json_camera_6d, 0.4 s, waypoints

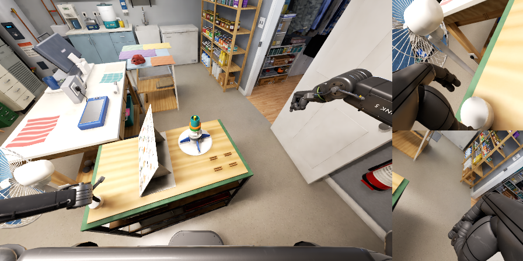R 419 -89 569, 0 66 75, 0 -75 66, 0, tips 18 37 67, 14 40 105, 5 37 62, -9 34 56, -19 32 50. L -494 318 614, 0 66 75, 97 19 -17, 68, tips 13 1 104, 20 -79 105, 5 -79 105, -8 -34 55, -18 -33 50. Base. Head 0 49. Camera 758, 0 -66 -75
{"right": {"position": [0.419, -0.089, 0.569], "rotation": [-1.000, -0.001, -0.002, -0.001, -0.752, 0.659], "gripper": 0.000, "thumb": [0.018, 0.037, 0.067], "index": [0.014, 0.040, 0.105], "middle": [0.005, 0.037, 0.062], "ring": [-0.009, 0.034, 0.056], "little": [-0.019, 0.032, 0.050]}, "left": {"position": [-0.494, 0.318, 0.614], "rotation": [0.253, -0.731, 0.634, 0.968, 0.188, -0.169], "gripper": 0.068, "thumb": [0.013, 0.001, 0.104], "index": [0.020, -0.079, 0.105], "middle": [0.005, -0.079, 0.105], "ring": [-0.008, -0.034, 0.055], "little": [-0.018, -0.033, 0.050]}, "base": [0.000, 0.000, 0.000], "head": [-0.002, 0.848]}

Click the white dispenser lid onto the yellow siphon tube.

{"right": {"position": [0.419, -0.089, 0.570], "rotation": [-1.000, -0.001, -0.003, -0.001, -0.752, 0.659], "gripper": 0.000, "thumb": [0.018, 0.037, 0.067], "index": [0.014, 0.040, 0.105], "middle": [0.005, 0.036, 0.063], "ring": [-0.009, 0.034, 0.056], "little": [-0.018, 0.032, 0.050]}, "left": {"position": [-0.506, 0.339, 0.622], "rotation": [0.229, -0.733, 0.640, 0.974, 0.171, -0.152], "gripper": 0.068, "thumb": [0.013, 0.001, 0.104], "index": [0.020, -0.079, 0.105], "middle": [0.006, -0.080, 0.105], "ring": [-0.008, -0.034, 0.055], "little": [-0.018, -0.033, 0.049]}, "base": [0.000, 0.000, 0.000], "head": [0.000, 0.848]}
